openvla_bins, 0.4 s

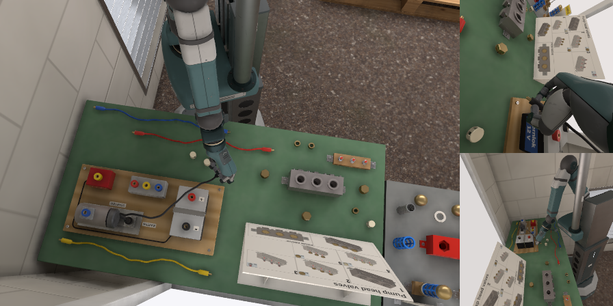R -38 74 1104, -33 48 81, 67 73 -16, 0, tips 18 35 105, 19 56 108, 6 45 63. Base. Camera 1174, 1 -30 -96

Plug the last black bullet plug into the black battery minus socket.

91 170 80 64 73 113 0 128 128 128 128 128 128 128 128 128 128 128 128
